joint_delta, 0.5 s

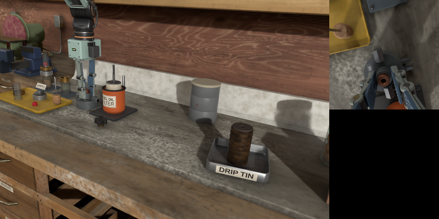R joints -33 62 22 59 -22 63 -61, 500 449 55, 0 0 -100, 90 43 0, 28. Torso joints 411. Base. Camera 197 -452 342, 55 76 -35, 82 -57 6

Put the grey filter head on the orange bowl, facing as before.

R503472505503506524497472
